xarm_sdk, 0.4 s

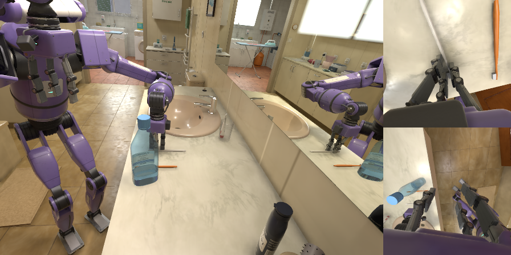R 450 -99 1189, 0 0 -100, -88 -47 0, 60. L 462 253 837, -1 0 -100, 61 -80 0, 11. Camera 1050 -301 1413, -50 71 -49, 78 62 9
right.set_servo_cartesian([450.1, -98.6, 1188.5, 179.9, 0.0, -61.9])
right.set_gripper_position(400)
left.set_servo_cartesian([461.7, 253.4, 836.9, -179.7, 0.1, 37.3])
left.set_gripper_position(75)

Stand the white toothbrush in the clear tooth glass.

right.set_servo_cartesian([450.1, -98.6, 1188.4, 179.9, 0.0, -61.9])
left.set_servo_cartesian([474.4, 268.9, 887.0, -177.6, -3.1, 29.7])
left.set_gripper_position(0)
